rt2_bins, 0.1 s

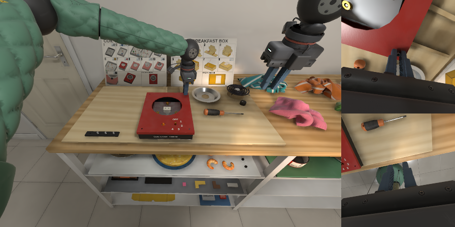R 528 -303 264, 14 0 -99, 0 -100 0, 21. L 764 -69 87, 0 0 -100, 99 12 0, 8. Base. Camera 146 -3 476, 75 1 -66, 2 -100 0

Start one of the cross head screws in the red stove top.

0 128 128 128 128 128 128 207 128 128 128 128 128 128 243 128 128 128
